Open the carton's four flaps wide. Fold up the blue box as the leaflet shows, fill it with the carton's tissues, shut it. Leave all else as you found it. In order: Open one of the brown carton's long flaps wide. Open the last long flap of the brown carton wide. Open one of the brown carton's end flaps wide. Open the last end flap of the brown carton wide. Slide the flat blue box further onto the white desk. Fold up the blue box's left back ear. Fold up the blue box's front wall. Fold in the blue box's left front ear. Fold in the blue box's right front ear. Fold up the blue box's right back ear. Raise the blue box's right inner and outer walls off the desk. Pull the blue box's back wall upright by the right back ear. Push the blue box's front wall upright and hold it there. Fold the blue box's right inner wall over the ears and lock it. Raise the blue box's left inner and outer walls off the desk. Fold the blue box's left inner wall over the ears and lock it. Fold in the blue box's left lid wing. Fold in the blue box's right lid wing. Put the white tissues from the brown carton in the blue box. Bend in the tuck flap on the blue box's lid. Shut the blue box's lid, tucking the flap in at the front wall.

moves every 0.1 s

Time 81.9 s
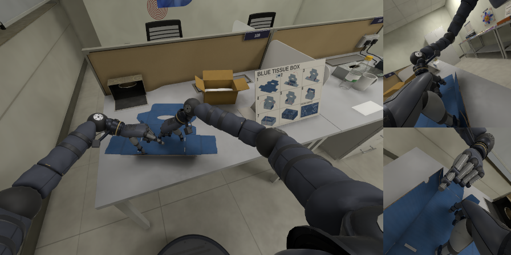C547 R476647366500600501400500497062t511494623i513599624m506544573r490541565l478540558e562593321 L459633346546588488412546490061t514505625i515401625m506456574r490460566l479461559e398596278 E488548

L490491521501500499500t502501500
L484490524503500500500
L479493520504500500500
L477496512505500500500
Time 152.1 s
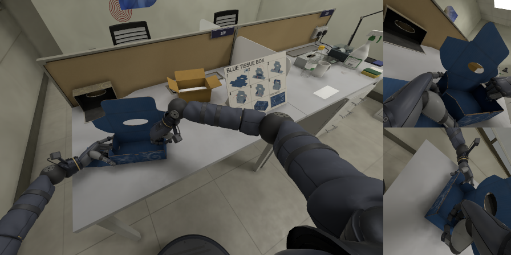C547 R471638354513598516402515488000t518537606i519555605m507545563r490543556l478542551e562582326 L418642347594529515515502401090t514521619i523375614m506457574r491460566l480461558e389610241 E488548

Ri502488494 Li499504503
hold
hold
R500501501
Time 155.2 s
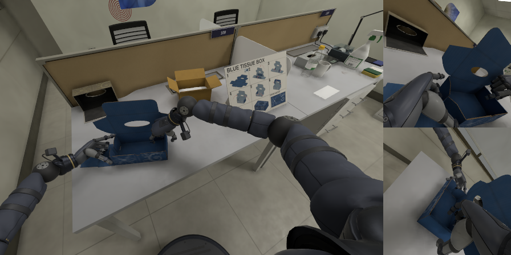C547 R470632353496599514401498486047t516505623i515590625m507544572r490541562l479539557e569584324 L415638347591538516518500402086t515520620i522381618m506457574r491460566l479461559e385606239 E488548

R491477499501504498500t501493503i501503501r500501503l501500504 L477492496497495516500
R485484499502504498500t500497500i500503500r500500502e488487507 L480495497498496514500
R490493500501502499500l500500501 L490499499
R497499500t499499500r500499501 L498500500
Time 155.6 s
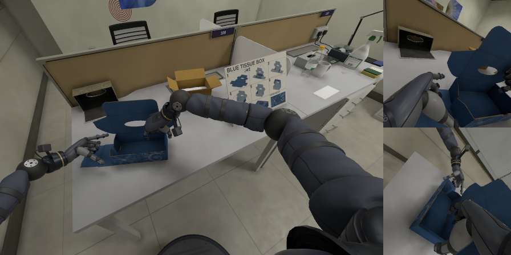C547 R466626354499599515401500490053t516500624i515593625m507543574r490541565l479539560e566579327 L408637346583552519522500402086t515520620i522381618m506457574r491460566l479461559e378598235 E488548

Rr500499501
R501500500
R503500500500499500500 L502501500500500499500
R506501500500498500500 L504502500500500497500
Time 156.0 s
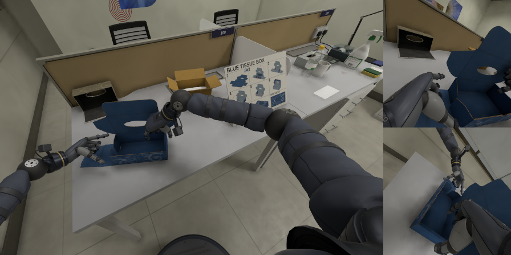C547 R467626354498599515401500489053t515500624i515593625m507543574r490540566l479539560e566579326 L408637346584551519522500402086t515520620i522381618m506457574r491460566l479461559e378598236 E488548

R497499500500501500500 L497500499500500502500
R480494500502506500500 L487496498499499511500
R469494499504509500500 L482494498501501516500
R468499498504509500500 L484494498505506516500
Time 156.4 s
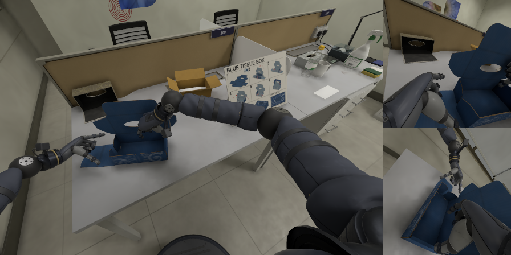C547 R459625354500598519400500498053t515500624i515593625m507543574r490540566l479539560e561578327 L403636345575563518520505402086t515520620i522381618m506457574r491460566l479461559e375594235 E488548

R477508499503507501500 L487496499507509515500
R488518500502504501500 L489495500507510514500
R496525500 L490495500507510514500
R499526500500501500500 L490494499507510515500
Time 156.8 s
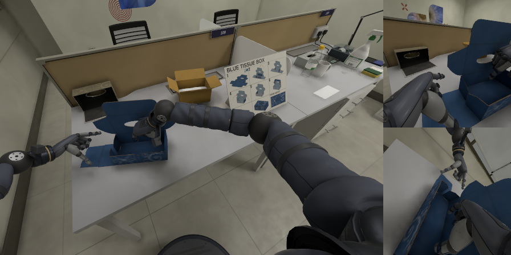C547 R454633353501598520400500503053t515500624i515593625m507543574r490540566l479539560e554582326 L397635345563576516503518402086t515520620i522381618m506457574r491460566l479461559e374593236 E488548

R499525500 L489495499507510515500
R500525500 L489495499507510514500
R500522500 L489496499507510514500
R501518500e499505498 L489496499507510515500
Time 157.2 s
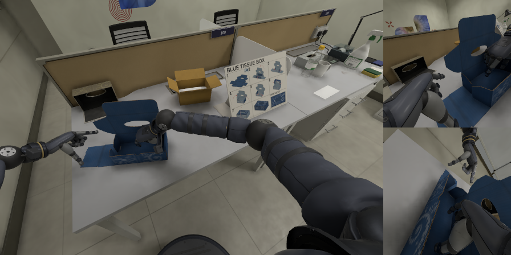C547 R453642353501598520400500504053t515500624i515593625m507543574r490540566l479539560e553587324 L392633345547587516483527405086t515520620i522381618m506457574r491460566l479461559e374591236 E488548

R500513500 L490495498507510515500
R500510500 L490495498507510514500
R500509499 L490495498507510514500
R501508500 L490496499507510514500
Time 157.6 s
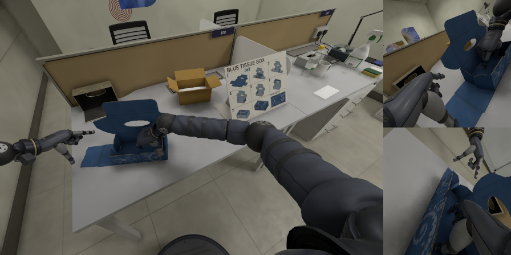C547 R453646354500598521400500503053t515500624i515593625m507543574r490540566l479539560e553588323 L387631344530593520463531412086t515520620i522381618m506457574r491460566l479461559e373589237 E488548

R501508500 L491497499506508512500e497493500
R501512500 L493498499504506509500
R501513500 L496499500502504505500
Rt501502501
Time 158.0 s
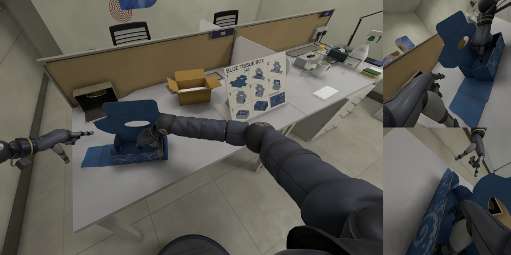C547 R453647354500598521400499504054t514498624i514592625m507543574r490540566l479539560e552589324 L384630344521595523453531417086t515520620i522381618m506457574r491460566l479461559e371588237 E488548

Ri502502500
Rt502504501 L499502502
Ri502503501 Lt500494503i496506503
Lt500492503i493514506
Rt502505501i502504500
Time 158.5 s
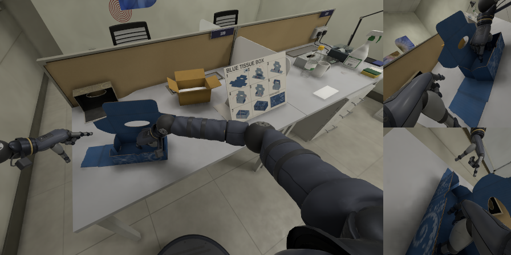C547 R453647354500598521400499504053t514499624i514592626m507543574r490540566l479539560e552589324 L384630344521595523453531417078t515515622i518387621m506457574r491460566l479461559e371588237 E488548

Ri503504500
R502513501t503505500i503504499
Ri503505499
hold
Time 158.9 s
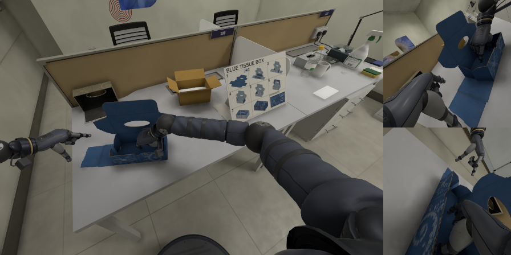C547 R453647354500598521400499504054t515499624i515593625m507543574r490540566l479539560e552589324 L384630344521595523453531417072t515512623i515394624m506457574r491460566l479461559e371588237 E488548

Rt502505501
hold
Lt500495502i500502501
Rt503506501 L499502502501502501500t500487502i500510502
L499503502502506502500t500486501i500511501
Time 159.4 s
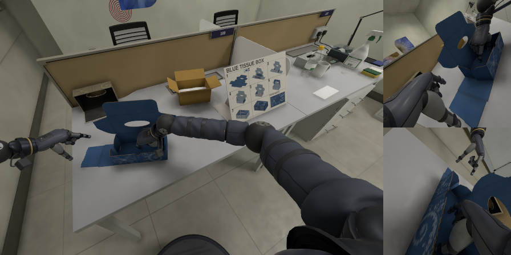C547 R453647354500598521400500504054t515499624i515594625m507543574r490540566l479539560e552588324 L384630344521595524451531419058t515502625i515402626m506457574r491460566l479461559e372588238 E488548

L499504502503509503500i500513497
L498504502503511503500t500494496i500511492
L498505502504512503500t501492490i501514483
Rt503507501 L498505502504513504500t501489483
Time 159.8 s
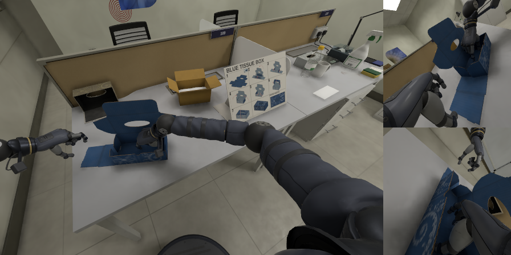C547 R453647354500598521400500504054t515499624i515594625m507543574r490540566l479539560e552588324 L383632344520594526436533430036t516490618i516421612m506457574r491460566l479461559e373590241 E488548

L499505502504513504500t500493487i500503492
L498505502504512504500t500496492i500501498
L498505502504512504500t499499500i500502499
L498505501504513504500t500501500i500500499
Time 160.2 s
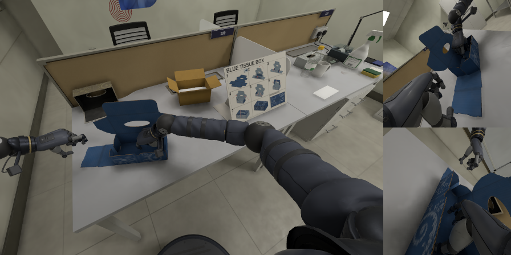C547 R453647354501598521400500504054t515500624i515594625m507543574r490540566l479539560e552588324 L383633344519594528423532446029t515484608i516423607m506457574r491460566l479461559e375591246 E488548

L498505501503513503500t500499499
Ri502502500 L498505502503512503500i500499500
Rt503507502 L498504502504512504500
Ri501502501 L498505502504513504500
